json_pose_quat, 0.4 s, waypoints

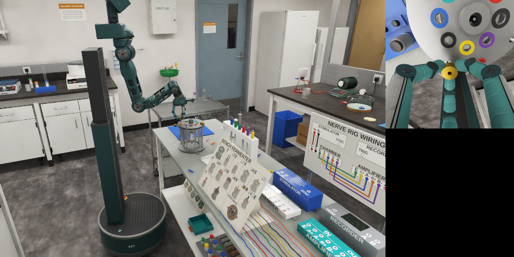R 409 -10 224, 0 -1 -100, -61 -79 1, 19, tips 0 -18 152, 16 9 152, -16 9 152. Base. Camera 252 -1790 875, 12 92 -38, 99 -14 -2
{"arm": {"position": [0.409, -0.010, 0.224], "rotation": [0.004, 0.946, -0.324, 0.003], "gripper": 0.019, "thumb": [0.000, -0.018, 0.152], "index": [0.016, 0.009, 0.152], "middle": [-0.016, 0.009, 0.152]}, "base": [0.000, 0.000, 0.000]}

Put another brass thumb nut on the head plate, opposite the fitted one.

{"arm": {"position": [0.409, -0.009, 0.209], "rotation": [0.000, 0.947, -0.322, 0.000], "gripper": 0.005, "thumb": [0.000, -0.006, 0.146], "index": [-0.001, 0.002, 0.144], "middle": [0.002, 0.000, 0.142]}}
